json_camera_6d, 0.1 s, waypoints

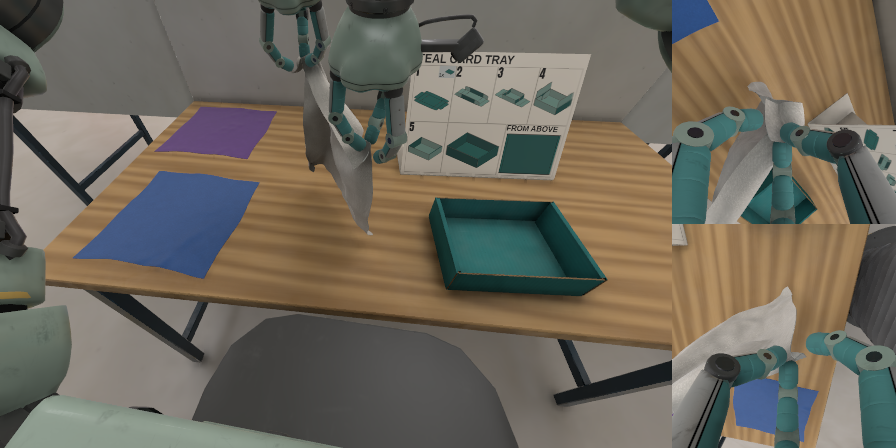R 44 -116 362, 4 53 85, -55 72 -43, 16, tips 0 -6 145, 26 15 146, -7 9 146. L -54 -287 453, 7 33 94, 5 -94 33, 15, tips 0 5 144, 25 -15 146, -10 -7 145. Base. Head 9 49. Camera 1279, 0 -66 -75
{"right": {"position": [0.044, -0.116, 0.362], "rotation": [0.835, 0.448, -0.320, -0.549, 0.719, -0.426], "gripper": 0.016, "thumb": [0.000, -0.006, 0.145], "index": [0.026, 0.015, 0.146], "middle": [-0.007, 0.009, 0.146]}, "left": {"position": [-0.054, -0.287, 0.453], "rotation": [-0.997, -0.025, 0.079, 0.050, -0.944, 0.327], "gripper": 0.015, "thumb": [0.000, 0.005, 0.144], "index": [0.025, -0.015, 0.146], "middle": [-0.010, -0.007, 0.145]}, "base": [0.000, 0.000, 0.000], "head": [0.149, 0.849]}

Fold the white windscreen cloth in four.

{"right": {"position": [0.059, -0.148, 0.389], "rotation": [0.945, 0.267, -0.188, -0.324, 0.847, -0.421], "gripper": 0.002, "thumb": [0.000, 0.000, 0.142], "index": [0.026, 0.016, 0.146], "middle": [-0.001, 0.000, 0.141]}, "left": {"position": [-0.078, -0.301, 0.465], "rotation": [-0.977, 0.214, 0.007, -0.204, -0.940, 0.272], "gripper": 0.000, "thumb": [0.000, -0.002, 0.141], "index": [0.026, -0.015, 0.147], "middle": [-0.001, 0.000, 0.140]}, "base": [0.000, 0.000, 0.000], "head": [0.152, 0.850]}
